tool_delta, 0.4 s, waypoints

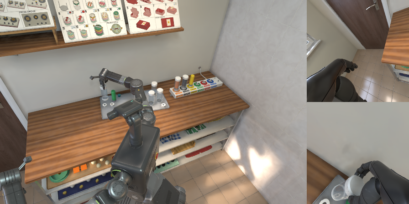R -405 1049 1333, 0 100 0, -40 0 92, 50, tips 15 13 125, 25 77 125, 7 78 125, -10 40 60, -21 40 54. L -639 954 390, 0 100 0, 95 0 -30, 96, tips 15 12 123, 21 -106 124, 4 -106 125, -13 -107 122, -28 -104 102. Base. Camera 2064, 3 68 74, 100 -4 0

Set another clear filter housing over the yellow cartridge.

R545453393501500480485t501530493i498484497m499486496r500501497l500501497 L499500501500500500500 B500500500
